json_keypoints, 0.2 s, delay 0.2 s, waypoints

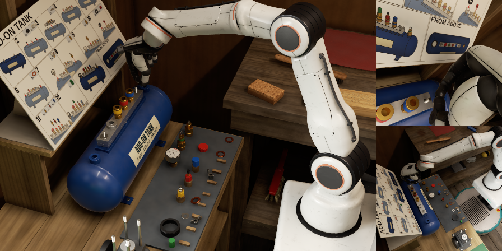R 677 -303 257, 0 0 -100, 64 -77 0, 0, tips 24 56 154, 27 74 157, 9 62 97, -14 58 86, -31 57 78. Base. Camera 187 1088 1263, 18 -76 -63, -97 -24 1
{"arm": {"points": [676.9, -302.9, 376.5, 670.3, -295.3, 256.5, 683.0, -310.8, 256.5], "thumb": [24.2, 55.9, 154.2], "index": [26.6, 74.0, 156.6], "middle": [9.5, 62.1, 96.8], "ring": [-13.8, 58.2, 86.2], "little": [-30.6, 56.9, 78.1]}, "base": [0.0, 0.0, 0.000]}

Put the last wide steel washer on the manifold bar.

{"arm": {"points": [631.4, -242.0, 366.5, 609.7, -216.3, 246.6, 652.3, -267.9, 246.5], "thumb": [23.4, 17.0, 176.8], "index": [21.3, 114.0, 177.0], "middle": [9.5, 62.0, 101.6], "ring": [-14.7, 58.1, 90.9], "little": [-30.5, 56.9, 82.2]}, "base": [0.0, -0.1, 0.000]}
